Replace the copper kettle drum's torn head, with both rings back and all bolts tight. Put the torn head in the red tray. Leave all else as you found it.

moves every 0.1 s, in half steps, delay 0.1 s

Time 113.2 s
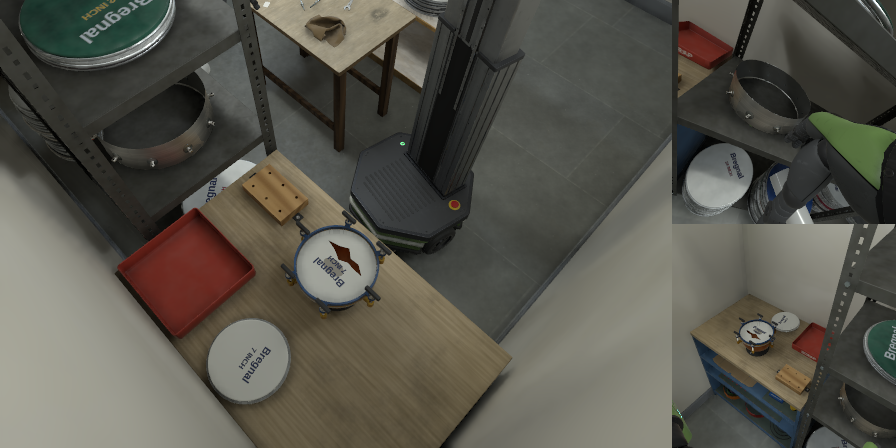C563 R434719527500600500415500447096t515488623i521606624m504606625r487607622e474609574

hold
R497498516498502507500
R494494541495508517500
R495494555495512521500
R500498558496512523500
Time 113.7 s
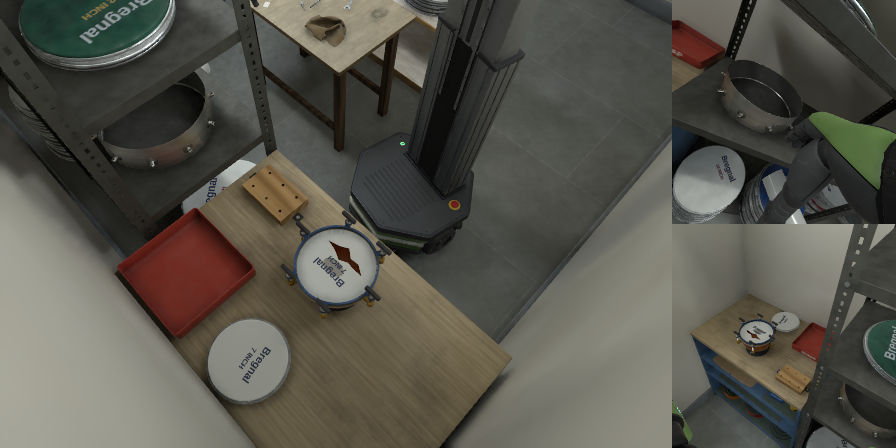C563 R433719532492600498413492451096t515488623i521606624m504606625r487607622e477612582

R505502549497512522500
R510506539499514520500
R515510531499516515500
R517512524500516513500
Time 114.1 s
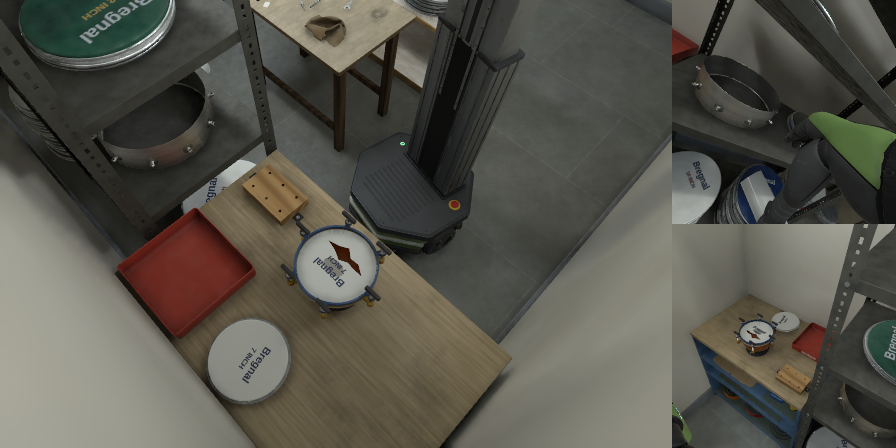C563 R434719542477597498411478460096t515488623i521606624m504606625r487607622e491628602

R519514517502514512500
R522516509502514510500
R525518499500514506500
R526516490501512504500
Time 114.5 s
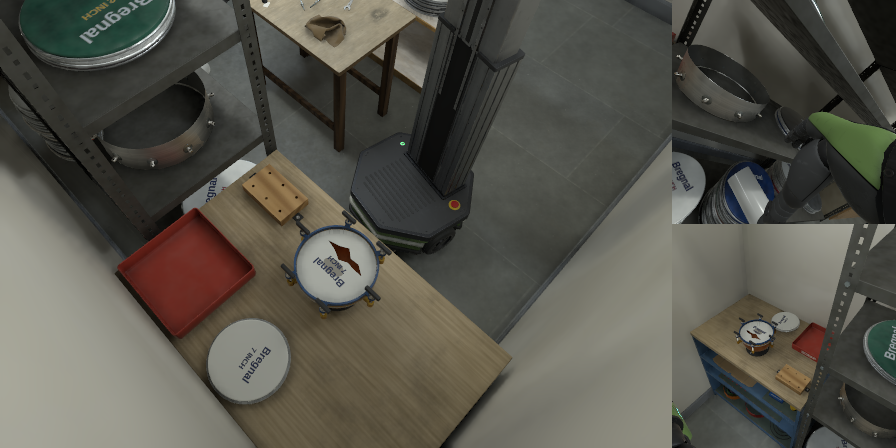C563 R438723546470595502409472469096t515488623i521606624m504606625r487607622e506649611

R526516484503512501500
R527514475502510499500
R529514468501510497500
R529510462502508495500
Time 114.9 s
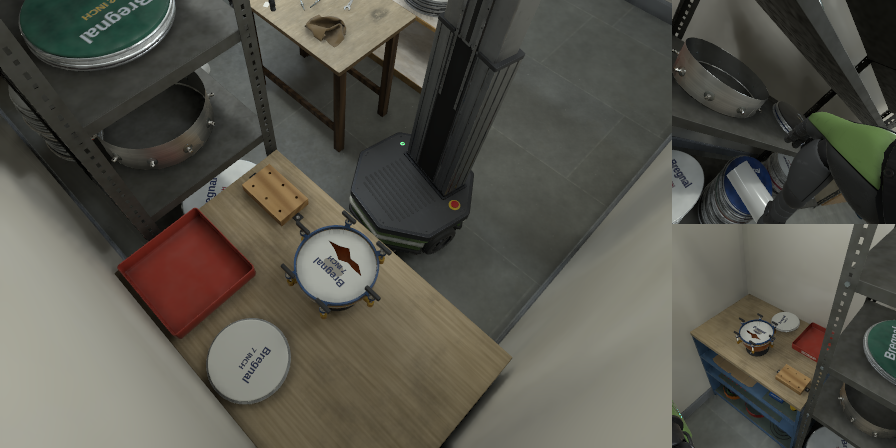C563 R444726542470595506407472477096t515488623i521606624m504606625r487607622e518671609

R529508457502506493500
R530504453501504491500
R530502449501500491500
R531498444500498489500
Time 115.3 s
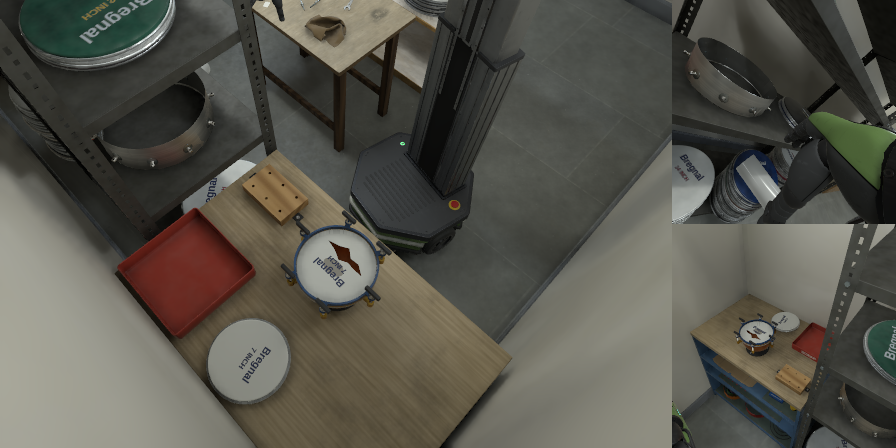C563 R451727532475597508405477480096t515488623i521606624m504606625r487607622e528692597

R532494441500498487500
R534492436499496485500
R535488434497492486500
R537484433497490486500
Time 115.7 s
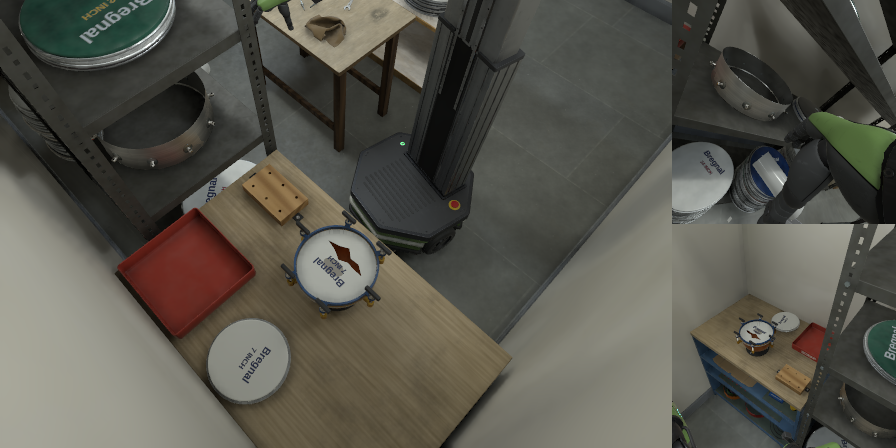C563 R458726520484599507403486478096t515488623i521606624m504606625r487607622e532707579

R539480432497488486500
R540476430496484484500
R542472429495482485500
R544468428495480485500
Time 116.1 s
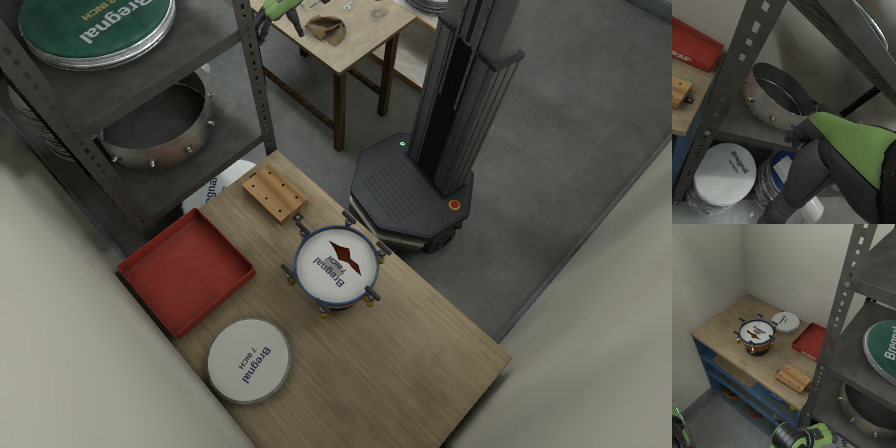C563 R466721505494600503405495468096t515488623i521606624m504606625r487607622e535715558

R534474447496484489500
R516486475
hold
hold
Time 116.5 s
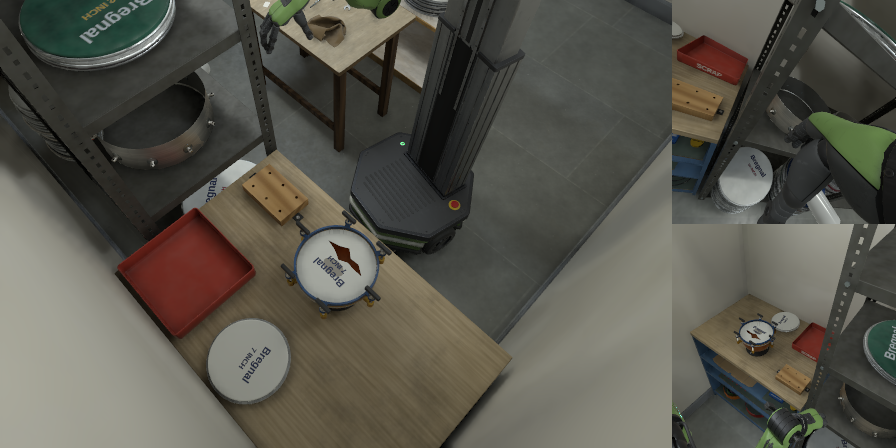C563 R472717496500600500408500460096t515488623i521606624m504606625r487607622e536717542

hold
B500500502
B500500506
B500500512
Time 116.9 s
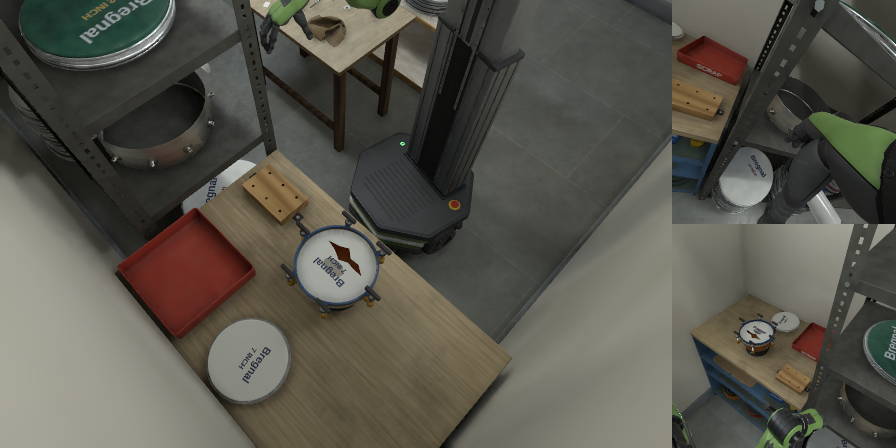C563 R472717496500600500408500460096t515488623i521606624m504606625r487607622e535717542

B500500519
B500500526
B500500532
R501500497 B500500537
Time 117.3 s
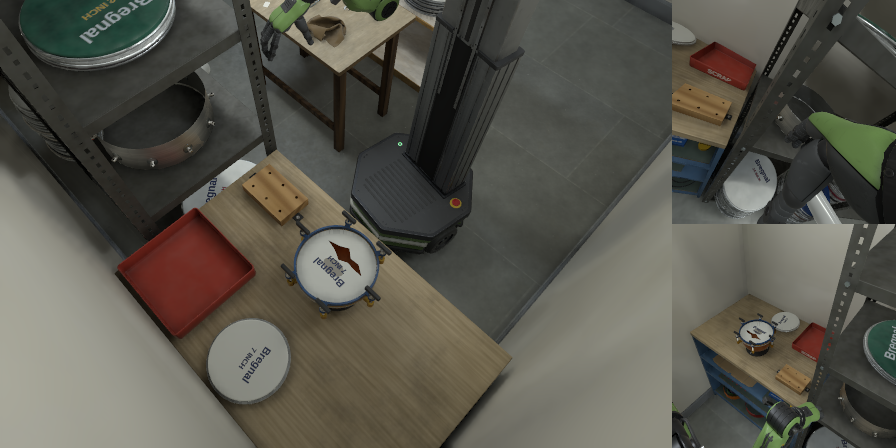C563 R473717489500600500411500454096t515488623i521606624m504606625r487607622e534717539

B500500542
B500500548
B500500553
R499500498500498500500 B500500558
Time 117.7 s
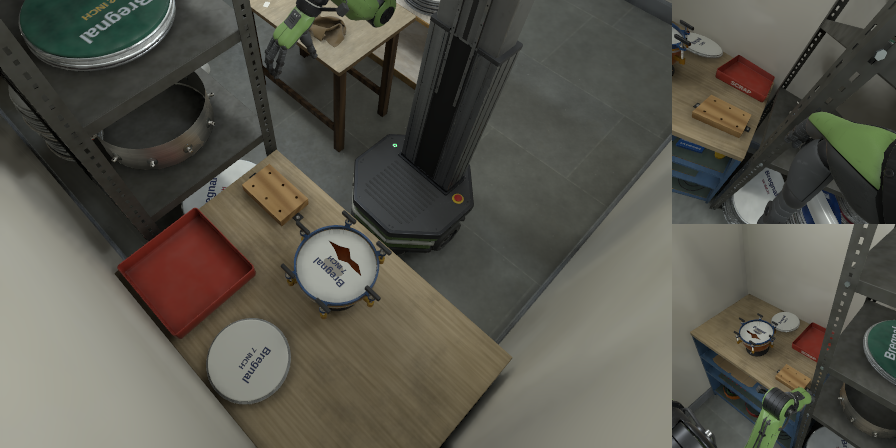C563 R477717474500600500418500443096t515488623i521606624m504606625r487607622e531717532

B500500563
B500500567
B500500570
B500500574
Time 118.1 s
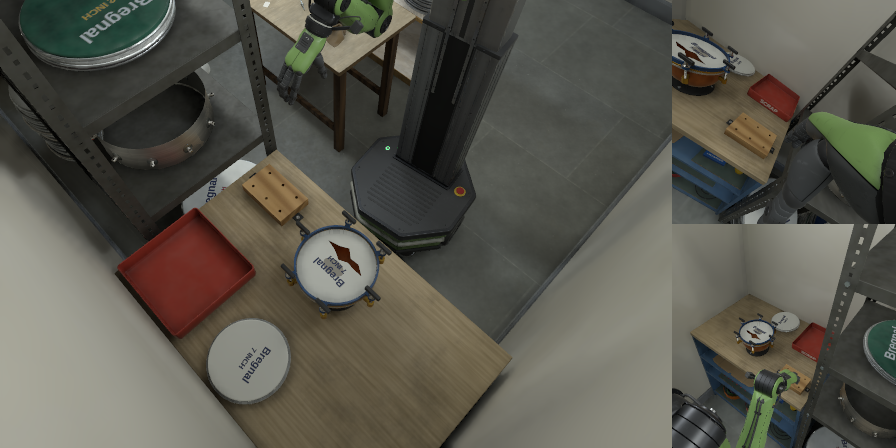C563 R486717454500600500431500428096t515488623i521606624m504606625r487607622e528717522

R502500499 B500500577
B500500580
B500500582
B500500584
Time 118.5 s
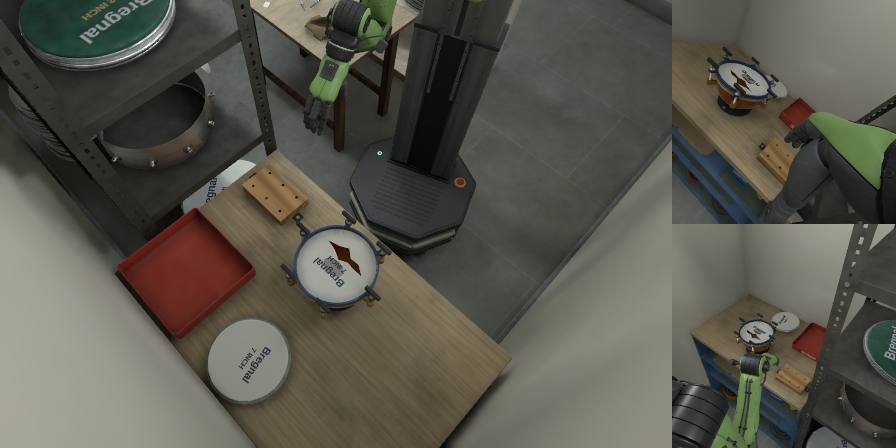C563 R503717433500600500449500414096t515488623i521606624m504606625r487607622e528717509

B500500586
B500500587
B500500587
B500500587
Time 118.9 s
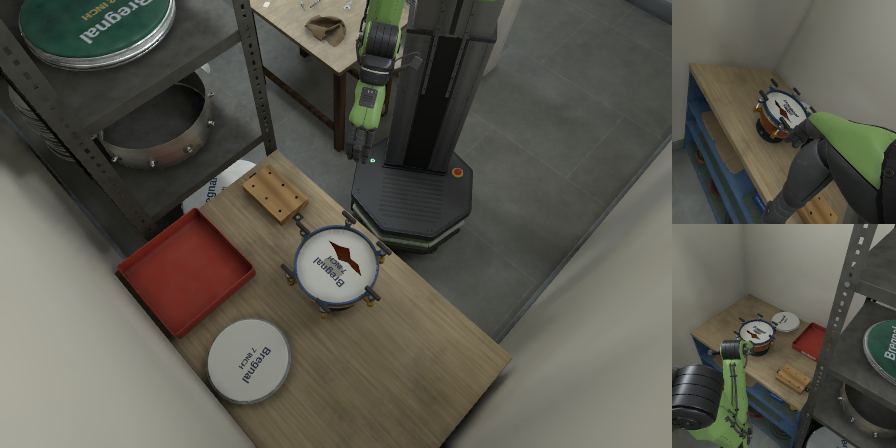C563 R525717415500600500473500404096t515488623i521606624m504606625r487607622e531717494

B500500587
B500500586
B500500585
B500500582
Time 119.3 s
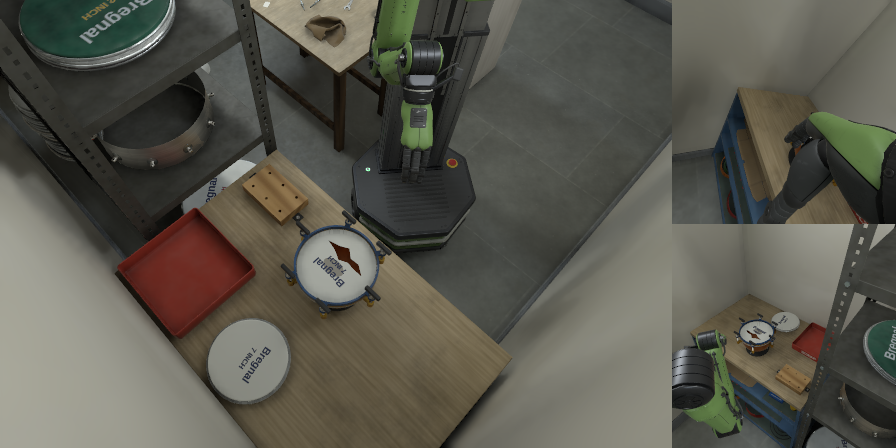C563 R549717404500600500495500400096t515488623i521606624m504606625r487607622e537717481

B500500580
B500500577
B500500574
B500500571
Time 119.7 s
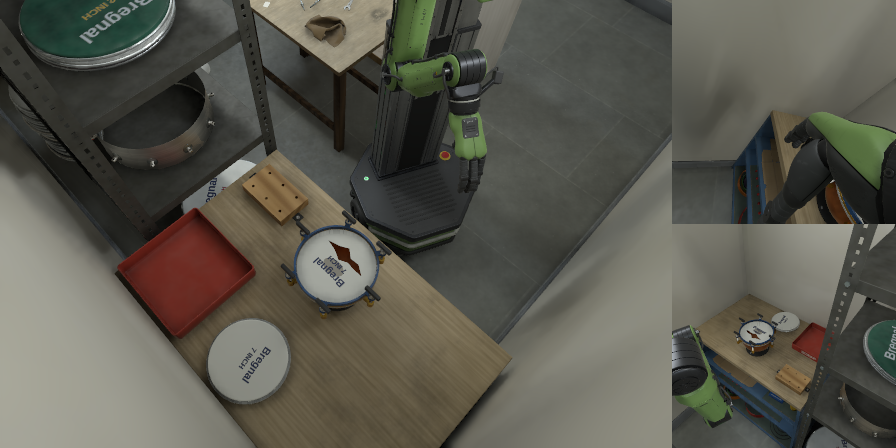C563 R579717398500600500522500402096t515488623i521606624m504606625r487607622e546717470

B500500567
B500500563
B500500557
R498500501 B500500552
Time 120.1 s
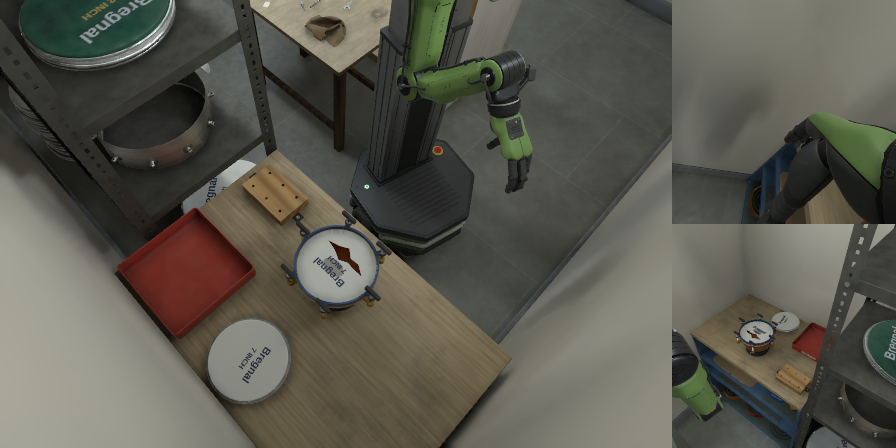C563 R601717399500600500540500408096t515488623i521606624m504606625r487607622e555717463

B500500547
B500500542
B500500537
B500500531
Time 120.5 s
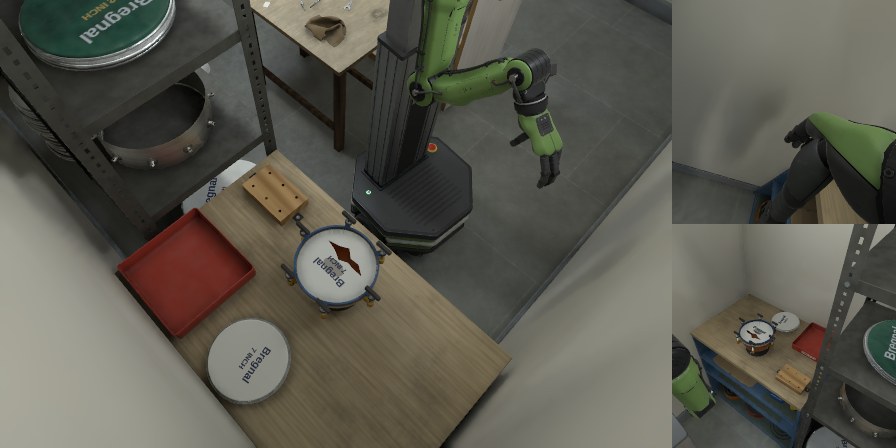C563 R616717402500600500552500415096t515488623i521606624m504606625r487607622e562717459

B500500525
B500500518
R497500499500502500500 B500500512
hold
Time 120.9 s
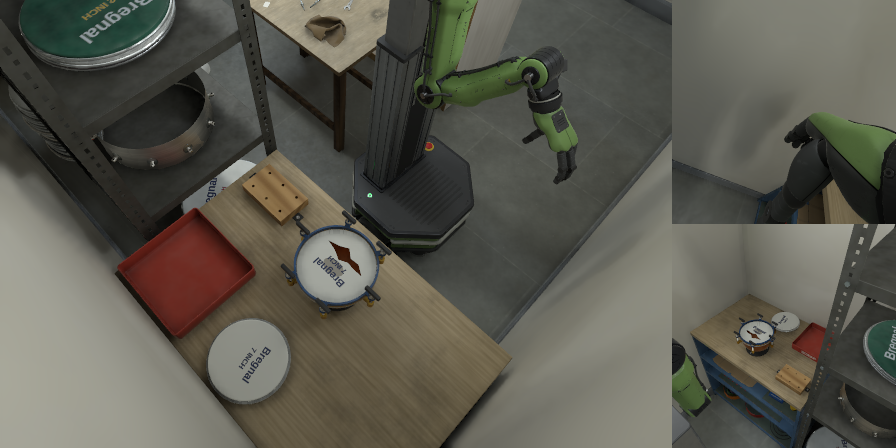C563 R624717404500600500558500418096t515488623i521606624m504606625r487607622e566717458

hold
hold
R500498500 B500500500
R500488500e500488500
R500470500e500470500
